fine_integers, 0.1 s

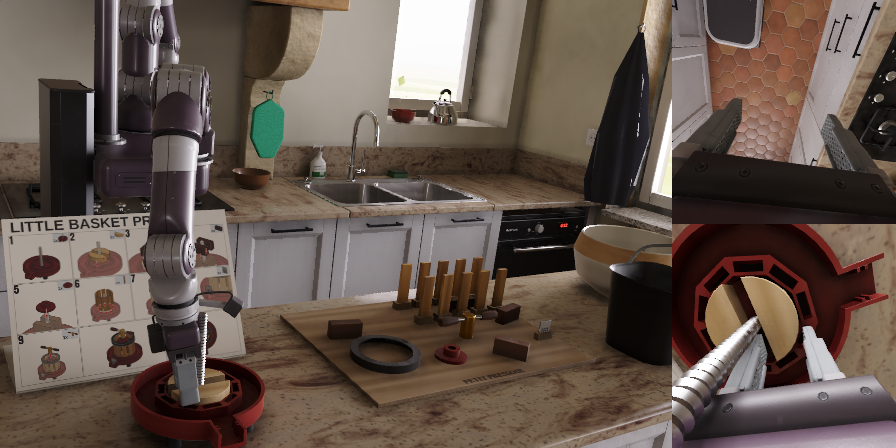R -63 -651 73, 15 -3 -99, -14 -99 0, 44. L 189 414 353, 0 0 -100, 0 100 0, 94. Base. Camera -380 -1597 623, 49 83 -26, 87 -49 10
-6293,-65085,7269,31097,-2225,2333,4440,18940,41442,35266,1,31414,5,9400,0,0,0

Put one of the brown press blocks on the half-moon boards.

-6737,-64835,10166,31104,-1881,2376,4440,18945,41431,35274,1,31421,-13,9400,-9,4,-2
